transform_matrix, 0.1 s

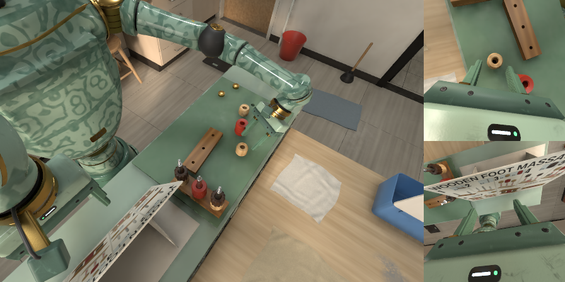R 476 -182 1191, 0 0 -100, 0 -100 0, 80. L 573 275 956, -25 -50 -83, -88 47 -1, 53. Base. Camera 678 -137 1552, -29 47 -84, 82 58 4
right matrix: 1.000 0.000 -0.002 0.476 0.000 -1.000 -0.001 -0.182 -0.002 0.001 -1.000 1.191; gripper: 0.080
left matrix: -0.393 -0.885 -0.251 0.573 -0.732 0.466 -0.497 0.275 0.557 -0.012 -0.831 0.956; gripper: 0.053
base: 0.000 0.000 0.000

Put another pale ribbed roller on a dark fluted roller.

right matrix: 1.000 0.000 -0.001 0.476 0.000 -1.000 0.000 -0.182 -0.001 0.000 -1.000 1.191
left matrix: -0.406 -0.875 -0.264 0.567 -0.728 0.484 -0.485 0.263 0.553 -0.004 -0.833 0.931
